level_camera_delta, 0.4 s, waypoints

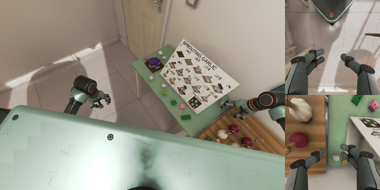R 508 638 201, -5 99 12, -63 -12 77, 40, tips 0 -29 145, 12 28 147, -12 28 147. L -254 663 257, 0 100 0, -86 0 -52, 42, tips 0 30 146, 12 -29 147, -12 -28 146. Base. Camera 1501, 0 90 43, 100 0 0

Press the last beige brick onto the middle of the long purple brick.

R558553612507496502502t500499500i500501500m500501500 L500500500500500500500t500499500i500500500m500500500 B500500500
